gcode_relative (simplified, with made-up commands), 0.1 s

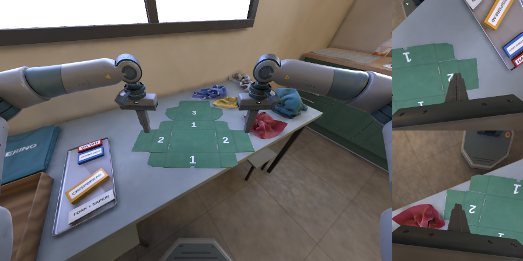R 567 -226 115, 0 -3 -100, 0 100 -3, 0. L 568 220 113, 0 4 -100, 0 100 4, 0. Base. Head 0 43. Camera 137 1 509, 73 0 -68, 0 -100 0

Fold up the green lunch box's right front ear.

T1 G91 G1 X0.1 Y0.4 Z0.0 A0.0 B0.0 C0.0 S3.6
T2 G91 G1 X0.1 Y0.3 Z-0.1 A0.0 B0.0 C0.0 S4.9
M100 (base) -20.1 5.7 0.0
